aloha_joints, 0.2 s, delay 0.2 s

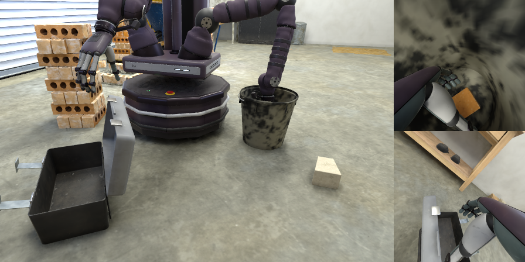R joints -62 64 -50 86 15 22 23, 674 49 427, 0 0 -100, 100 0 0, 114, tips 15 -24 137, 21 109 141, 4 109 141, -13 110 136, -28 111 118. L joints 105 50 22 120 18 -17 -52, 74 495 71, -13 -40 -91, -45 -79 41, 104, tips 15 17 140, 21 -102 141, 4 -101 141, -13 -102 136, -27 -104 121. Torso joints 8. Camera 1350 582 649, -85 -29 -43, -32 95 0
[1.827, 0.865, 0.393, 2.093, 0.315, -0.301, -0.907, 0.91, 0.015, 0.017, 0.140, 0.021, -0.102, 0.141, 0.004, -0.101, 0.141, -0.013, -0.102, 0.136, -0.027, -0.104, 0.121, -1.087, 1.122, -0.864, 1.505, 0.270, 0.376, 0.397, 1.00, 0.015, -0.024, 0.137, 0.021, 0.109, 0.141, 0.004, 0.109, 0.141, -0.013, 0.110, 0.136, -0.028, 0.111, 0.118, 0.008]

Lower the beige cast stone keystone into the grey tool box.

[1.691, 0.545, 0.293, 2.229, 0.467, -0.107, -0.835, 0.91, 0.015, 0.018, 0.139, 0.021, -0.101, 0.141, 0.004, -0.101, 0.141, -0.013, -0.102, 0.136, -0.027, -0.104, 0.121, -1.046, 1.040, -0.854, 1.599, 0.262, 0.314, 0.315, 1.00, 0.015, -0.024, 0.137, 0.021, 0.109, 0.141, 0.004, 0.109, 0.141, -0.013, 0.110, 0.136, -0.028, 0.111, 0.118, 0.008]
